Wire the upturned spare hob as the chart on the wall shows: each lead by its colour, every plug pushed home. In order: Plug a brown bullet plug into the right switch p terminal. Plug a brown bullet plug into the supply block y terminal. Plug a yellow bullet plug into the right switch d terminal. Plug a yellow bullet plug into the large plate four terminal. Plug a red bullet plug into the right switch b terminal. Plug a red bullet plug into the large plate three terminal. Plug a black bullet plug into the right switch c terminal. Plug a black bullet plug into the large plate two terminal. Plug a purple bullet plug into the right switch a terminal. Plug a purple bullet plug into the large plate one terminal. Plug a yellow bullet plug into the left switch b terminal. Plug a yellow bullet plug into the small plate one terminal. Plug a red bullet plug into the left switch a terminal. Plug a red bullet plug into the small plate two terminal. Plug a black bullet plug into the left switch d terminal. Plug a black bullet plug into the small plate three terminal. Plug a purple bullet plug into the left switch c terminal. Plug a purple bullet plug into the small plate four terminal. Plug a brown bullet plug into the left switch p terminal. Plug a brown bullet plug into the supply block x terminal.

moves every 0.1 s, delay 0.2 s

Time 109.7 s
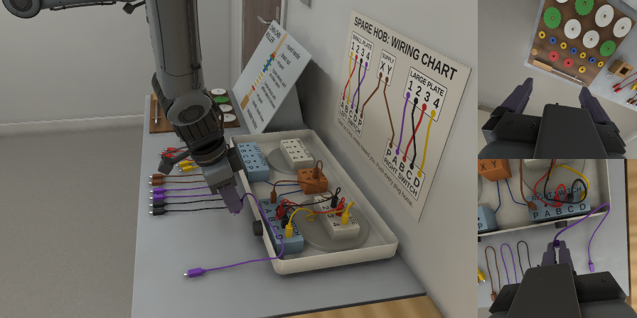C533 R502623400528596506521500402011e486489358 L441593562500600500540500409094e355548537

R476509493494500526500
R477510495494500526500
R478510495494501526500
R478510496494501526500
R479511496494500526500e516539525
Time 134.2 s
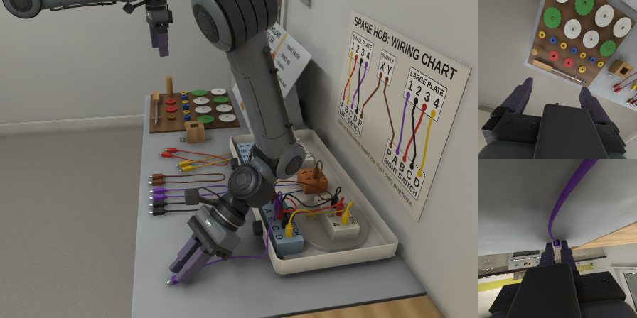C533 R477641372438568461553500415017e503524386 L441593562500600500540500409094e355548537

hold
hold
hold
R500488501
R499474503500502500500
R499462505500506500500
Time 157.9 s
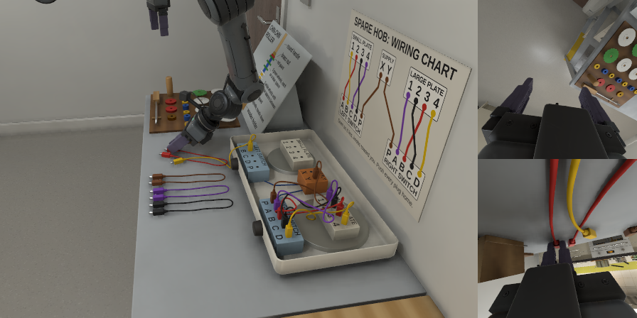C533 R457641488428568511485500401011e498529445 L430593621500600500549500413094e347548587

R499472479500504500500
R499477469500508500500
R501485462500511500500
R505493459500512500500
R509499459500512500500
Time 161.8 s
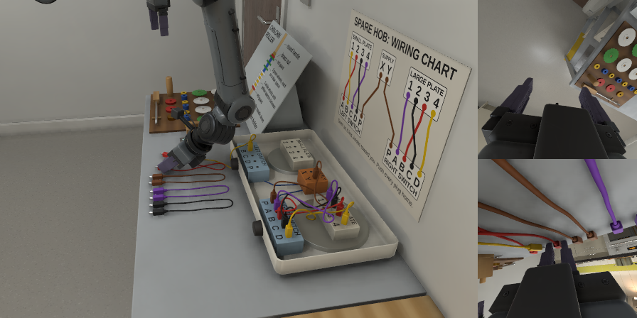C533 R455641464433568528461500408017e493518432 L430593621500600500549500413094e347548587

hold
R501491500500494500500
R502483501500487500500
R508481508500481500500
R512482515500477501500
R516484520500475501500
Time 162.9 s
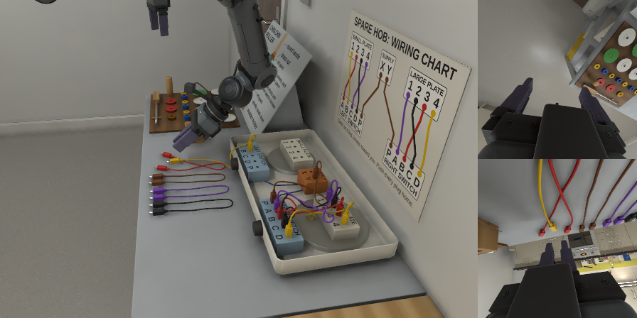C533 R464630473428569490514500401017e503521442 L430593621500600500549500413094e347548588

R500508500
R500503500
hold
hold
R494505498500501500500
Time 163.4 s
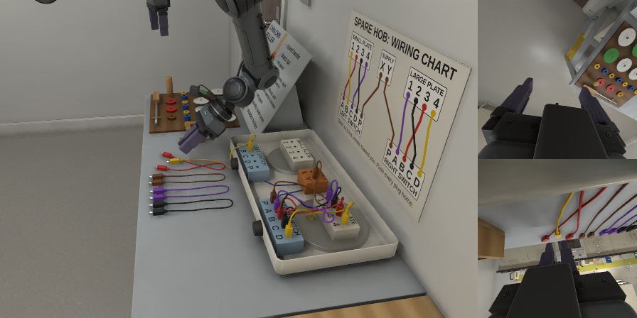C533 R466634476429568481525500403017e505526449 L430593621500600500549500413094e347548588

R490510495
R488512495500501500500
R491512496
R494511497
R496508499
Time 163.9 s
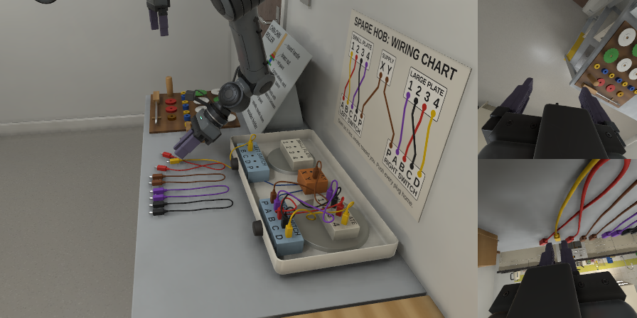C533 R463637474429568482524500403017e503528449 L430593621500600500549500413094e347548587

R498504500
hold
hold
R500501500500501500483
hold
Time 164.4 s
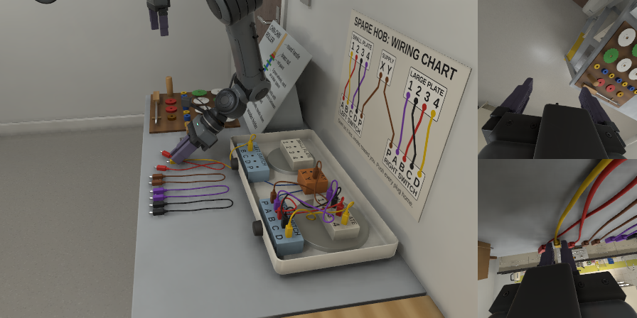C533 R461641473429568482524500403017e502530450 L430593621500600500549500413094e347548588

hold
hold
hold
R500500499
hold
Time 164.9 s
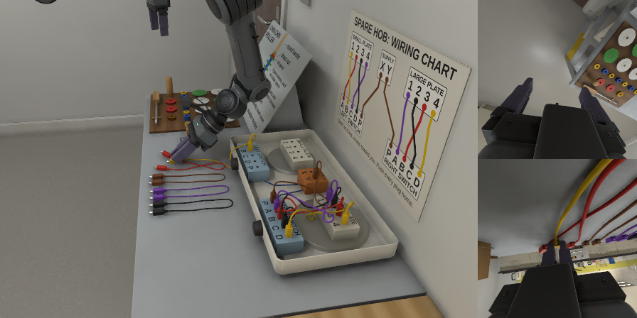C533 R461641474429568483523500403011e502530450 L430593621500600500549500413094e347548587

hold
hold
R500489498e505491495
R500476498
R502464498500502499500
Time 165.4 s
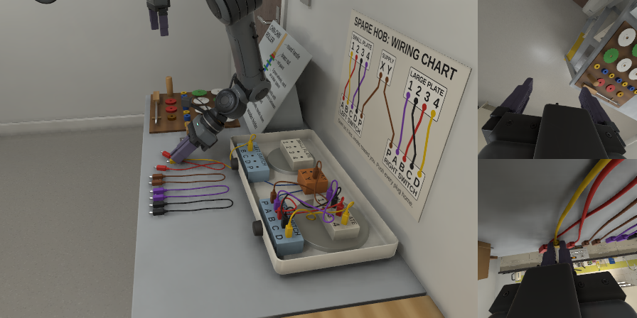C533 R461641473429568483523500403011e502530450 L430593621500600500549500413094e347548587

R501457497500504498500
R505453495502505490500
R511453494504505481500
R522456491504505477500
R533463490504504476500
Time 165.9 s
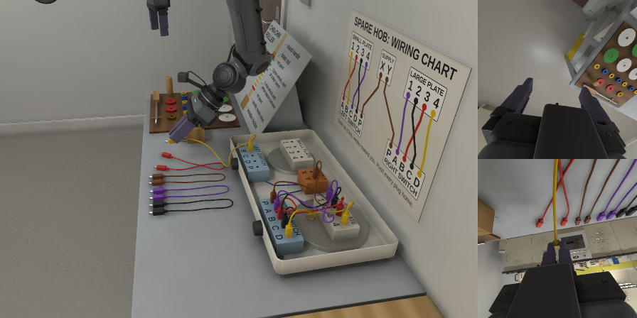C533 R462621472434574487519499402011e503512436 L430593621500600500549500413094e347548587

R543472486504501477500
R549479483504498477500
R553484483504496476500
R553485483504496475500
R552486485504494477500
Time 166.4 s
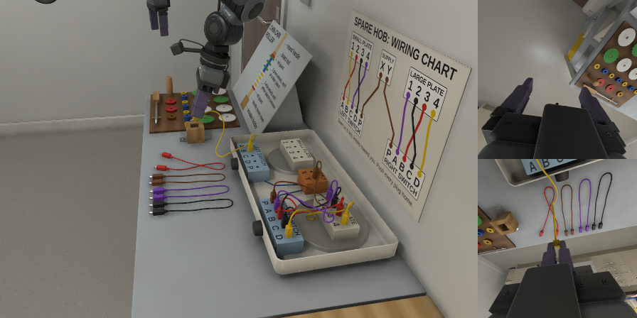C533 R482602465472596495515500401011e495478421 L430593621500600500549500413094e347548587

R549488487505491479500e485472497
R544492493506486481500e488483498
R539497498506482483500e494492499
R536502505506481485500e499502499
R534507510507481486500
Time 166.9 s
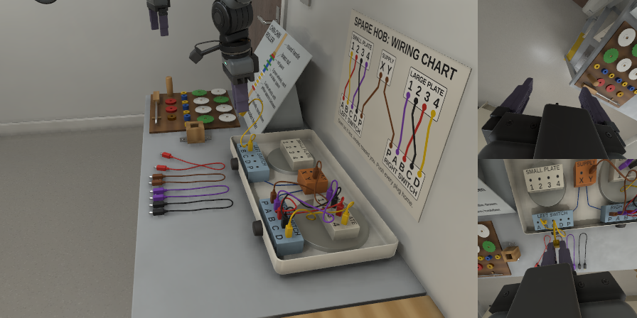C533 R509595458513599504530500405011e487460419 L430593621500600500549500413094e347548587

R531511515508481487500
R529513518509480487500
R527514520510481488500
R525515521511481488500
R522517521512481489500
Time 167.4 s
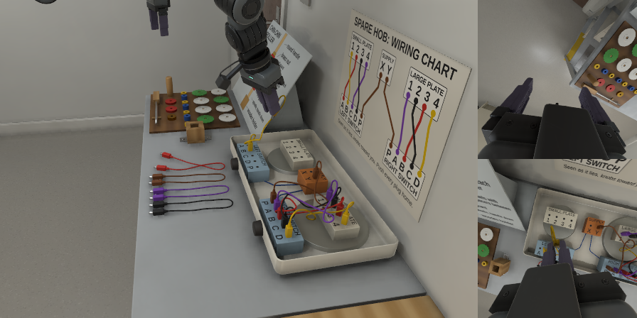C533 R527599464533590526563500422011e489467419 L430593621500600500549500413094e347548588

R520519521512481491500
R518523520509483494500
R514528517506486496500
R508529513503492498500
R503528509
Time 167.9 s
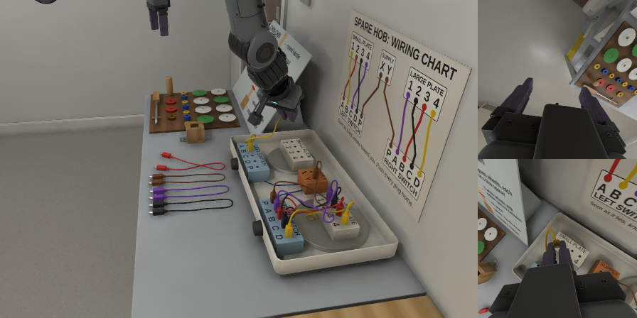C533 R539609475533576556586500449011e495485422 L430593621500600500549500413094e347548588

R501524505500500500500
R500517503
R499509501
hold
hold
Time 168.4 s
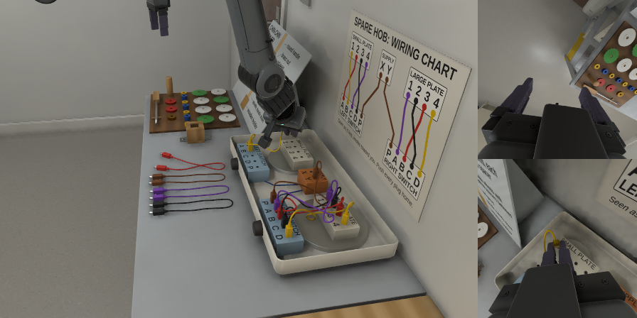C533 R542623480530573561590500456011e498499427 L430593621500600500549500413094e347548588

hold
R500501500
R500503499
R500505499
R500505500
R500505500
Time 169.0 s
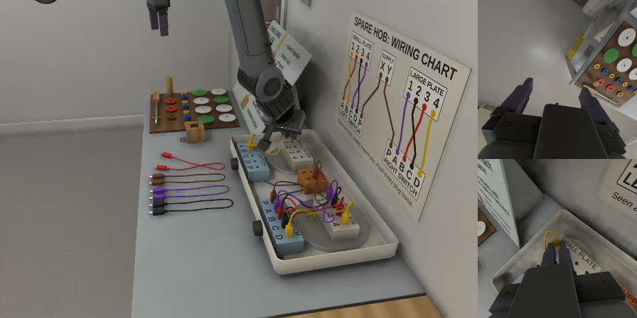C533 R542625480531573561590500455011e499501427 L430593621500600500549500413094e347548587

R500505500
R500506500
R500507500
R500508500
R500508500
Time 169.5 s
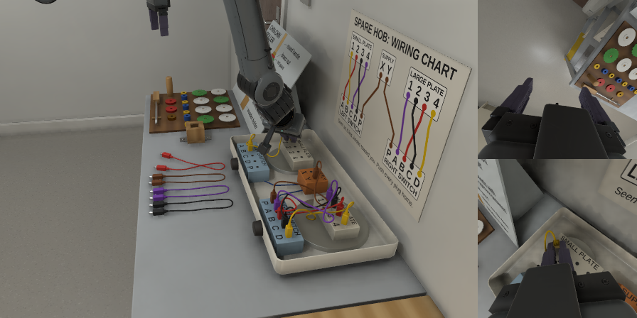C533 R542627480531573562590500456011e499503428 L430593621500600500549500413094e347548588

R500509500
hold
hold
R500503500
R500501500498500500510
R500501500499500500506
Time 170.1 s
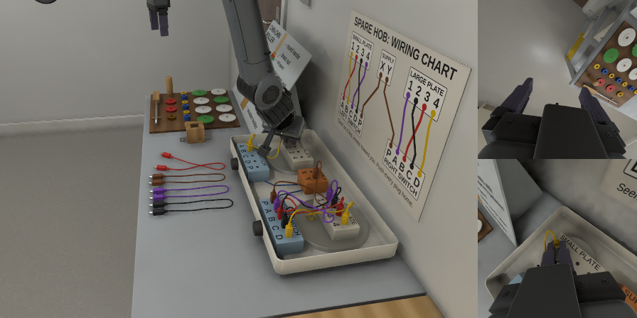C533 R542628480531572562590500456011e499505429 L430593621500600500549500413094e347548587

hold
hold
hold
hold
hold
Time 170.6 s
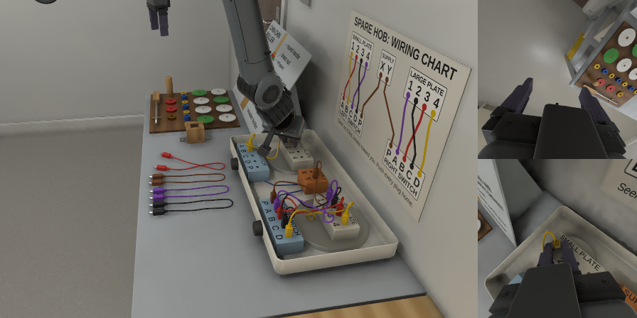C533 R542628480531573561590500456017e499504429 L430593621500600500549500413094e347548587

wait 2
R497491494
R494480487499501500500
R492470481497503502500
R492463480494506504500
R492458481487512508500
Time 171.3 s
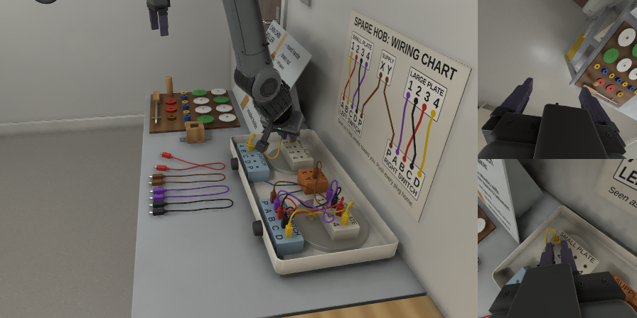C533 R540622476531574560589499455017e498500426 L430593621500600500549500413094e347548587

R489457483482517513500
R475465487481519515500
R459476489482519517500
R448491493483520519500e494488498
R445501495484520520500e501505500
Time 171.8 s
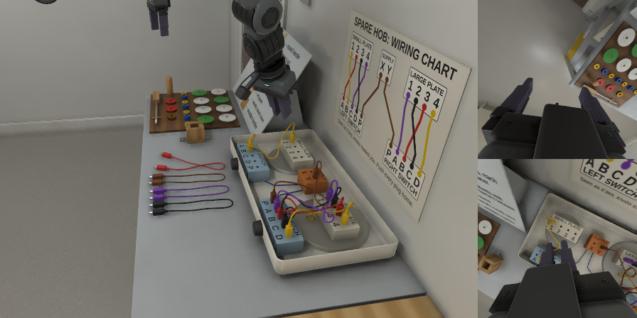C533 R530602467526593528573500432017e492472419 L430593621500600500549500413094e347548587

R443506497485519521500e507517502
R442507497486519522500
R441507498488520523500
R441507499490520524500
R443512500492520524500
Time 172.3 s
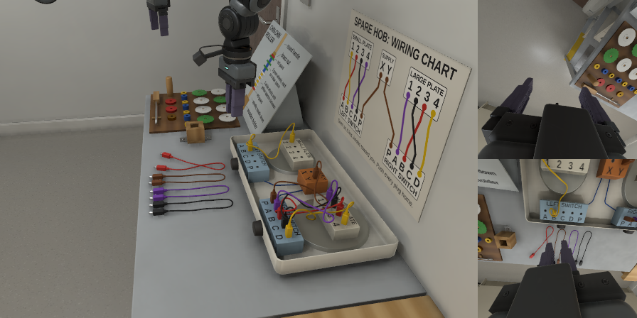C533 R499602464492600496543500410017e493473420 L430593621500600500549500413094e347548588

R446519501494520525500
R452529501496520526500
R461536501498520525500
R470538501500519524500
R478537501501516521500
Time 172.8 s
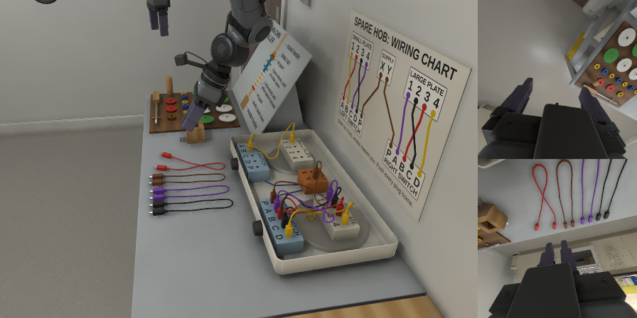C533 R470613464446584497506500400017e498491424 L430593621500600500549500413094e347548588

R484533501501510512500
R488528500500504504500
R492522498
R494516499
R497508499
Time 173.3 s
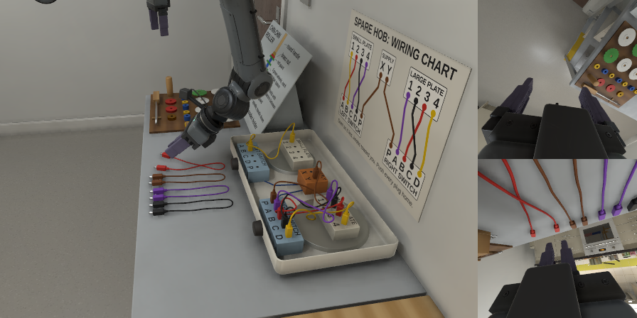C533 R460631464427568510485499401017e499512433 L430593621500600500549500413094e347548588

hold
hold
hold
R494505501500501500500
R489510502
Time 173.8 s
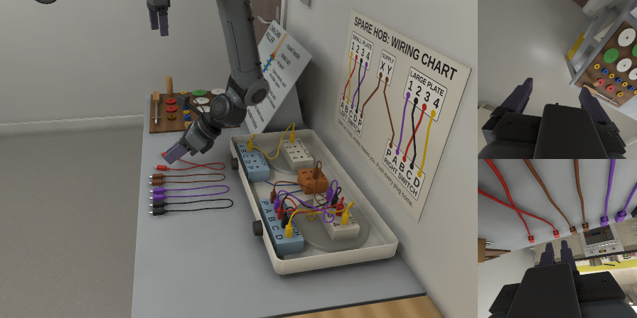C533 R459634464428568510486499401017e499515435 L430593621500600500549500413094e347548588

R488513502501501500500
R491513502
R493510501
R496508501
R499505500
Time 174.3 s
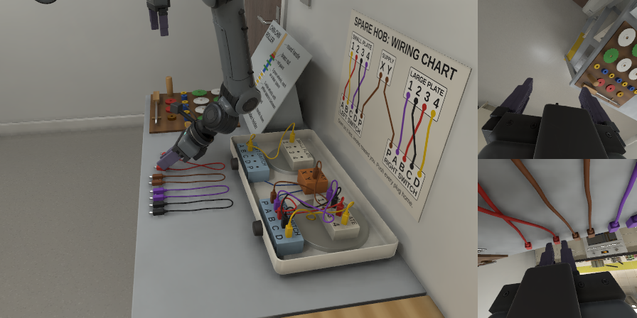C533 R454639465428568512484500401017e497520436 L430593621500600500549500413094e347548588

hold
hold
R500500500500500500483
hold
hold
hold
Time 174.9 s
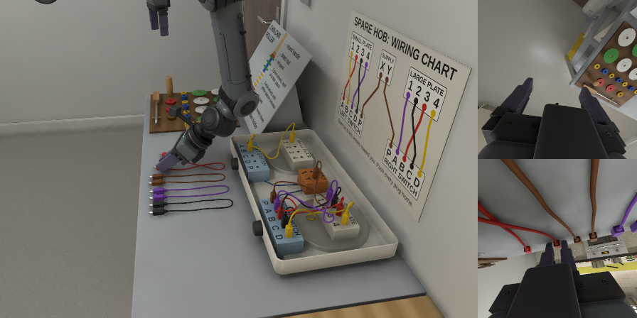C533 R453641465428568512484500401017e496521437 L430593621500600500549500413094e347548588

hold
hold
R501490500499499495500
R503481499498498489500
R506478498498496483500
R508479500498494478500
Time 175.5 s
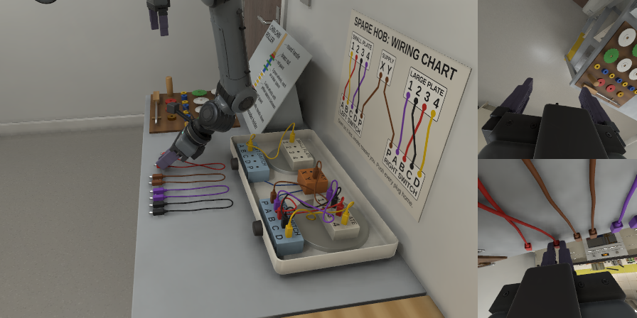C533 R453640465430570511485500401011e496519435 L430593621500600500549500413094e347548587

R511479501498494476500
R515480502498495476500
R521483504499495476500
R525488506500494475500
R528493507500493475500
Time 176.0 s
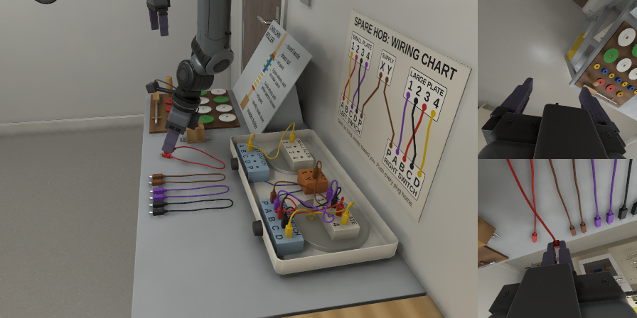C533 R460627465467594502496500400011e495499424 L430593621500600500549500413094e347548587

R530496508500494475500
R531497508501494475500
R530497508502494475500
R531497508503494475500
R531497508503493475500e492529505
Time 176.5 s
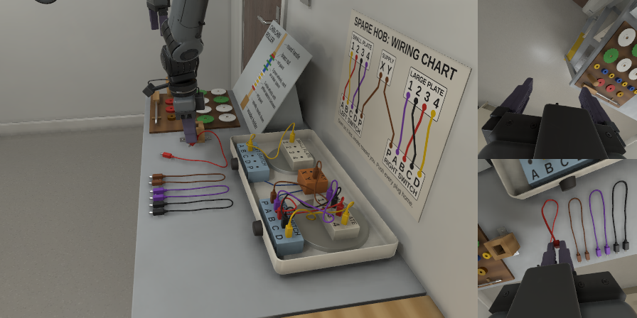C533 R476623470513599501507500400011e493494422 L430593621500600500549500413094e347548587

R531497507503493474500
R533497507504494474500
R532498505504495476500
R533499505503497479500
R532503505502498487500
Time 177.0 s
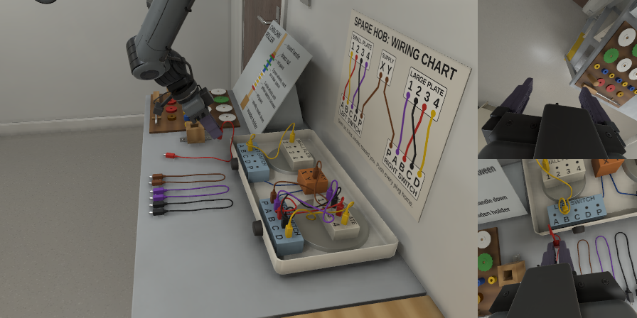C533 R493621473555583511518501402011e488508424 L430593621500600500549500413094e347548588

R531506505501499495500
R526507504
R518507503
R509505502
hold
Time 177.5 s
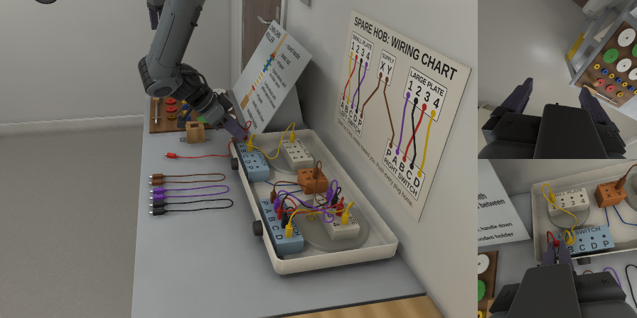C533 R509623476567573514520500402011e487514427 L430593621500600500549500413094e347548588

hold
hold
hold
hold
hold
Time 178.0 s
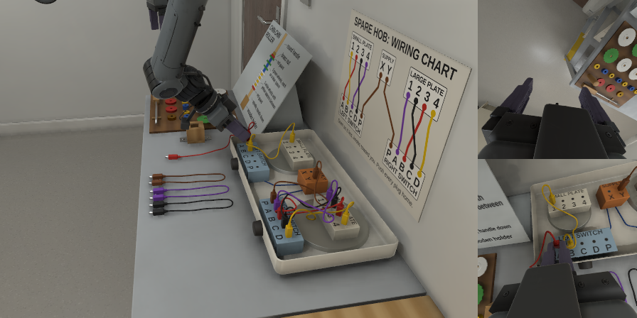C533 R510624476567573514520500402011e488514427 L430593621500600500549500413094e347548588

hold
hold
hold
hold
hold
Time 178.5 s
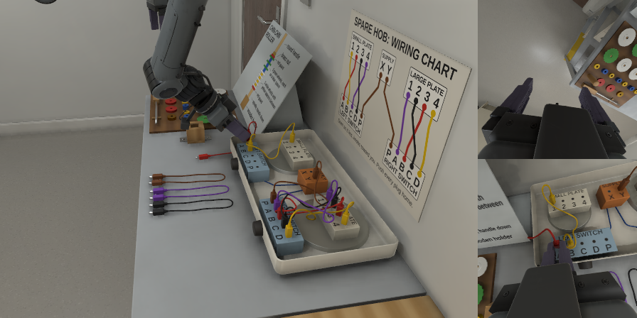C533 R510624476567573514520500402011e488514427 L430593621500600500549500413094e347548587

R500501500
R500503500
R500505500
R499505500
R499505500
R500505500
R500506500
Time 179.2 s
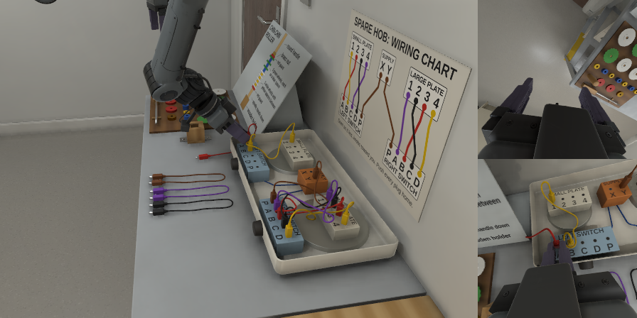C533 R510626476567573514520500402011e488516427 L430593621500600500549500413094e347548588

R500507500
R500508500
R500509500
R500507500
hold
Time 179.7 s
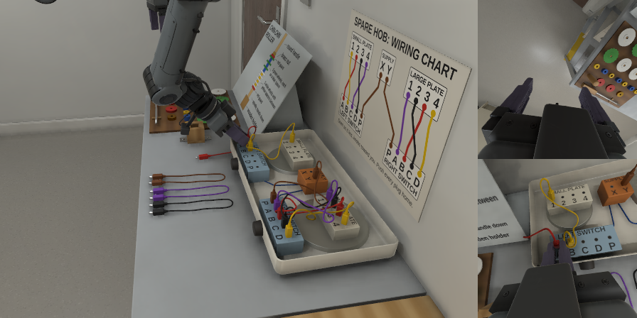C533 R510628476567572514520500402011e487517428 L430593621500600500549500413094e347548588

hold
R500503500
R500501500499500501510
R500501500500500501506
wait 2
R500500500
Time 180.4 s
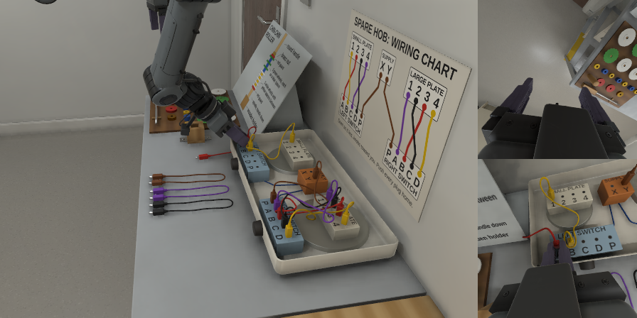C533 R510628476567573514520500402011e487518428 L430593621500600500549500413094e347548587

hold
hold
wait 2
R494492498499500502500
R487484497498500505500
R482483497497500514500
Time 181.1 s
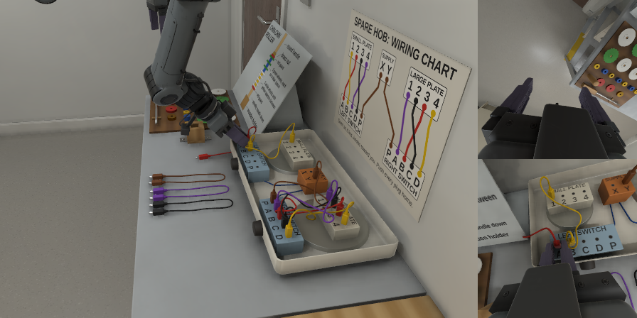C533 R510628476567573514520501402017e487517428 L430593621500600500549500413094e347548588

R479484500496500523500
R480485502495500524500
R480487504495500523500
R480489506496500522500
R482493507496500521500
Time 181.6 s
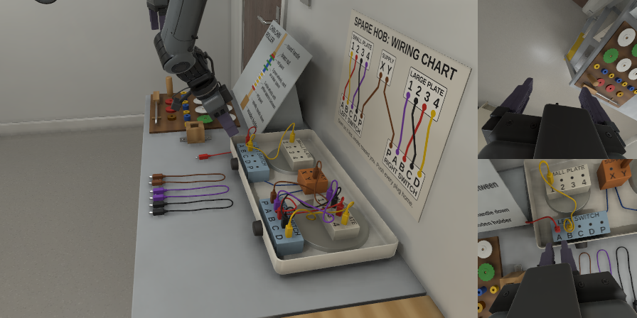C533 R501620475543590509520500402017e493499423 L430593621500600500549500413094e347548587

R482500508496500521500
R483504510496500522500
R485511508495500525500
R487521504493500528500
R489527501492500531500e518545530
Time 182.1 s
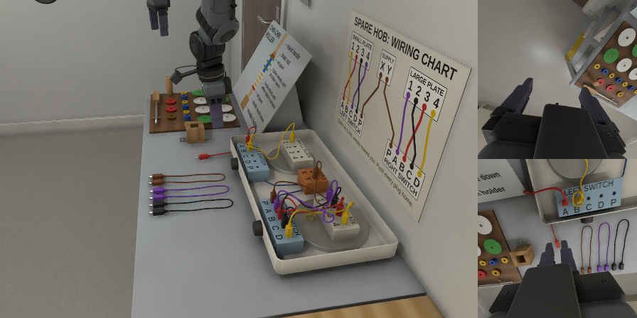C533 R490617480505600502521501402017e497493424 L430593621500600500549500413094e347548588

R491527500493500531500e519546537
R495522501495500523500
R497519501497500512500
R499513500
R500506500
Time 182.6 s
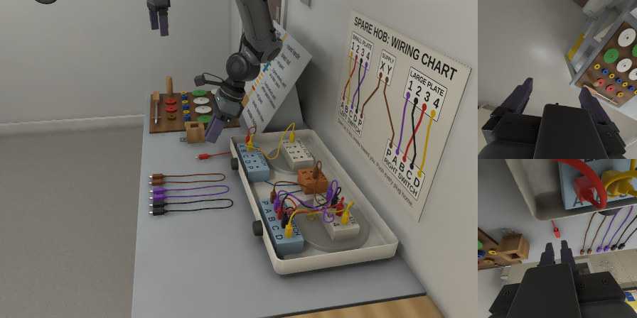C533 R485630481456589491521500402017e505514438 L430593621500600500549500413094e347548588

hold
R500500500
hold
R498504499500498500500
R495510499500495500500
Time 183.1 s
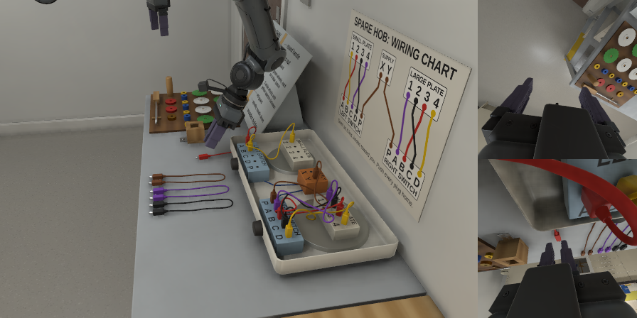C533 R484633481453588490521500402017e505517441 L430593621500600500549500413094e347548588

R492514499500495500500
R493516499500497500500
R495513498500498500500
R498510499
R499506499
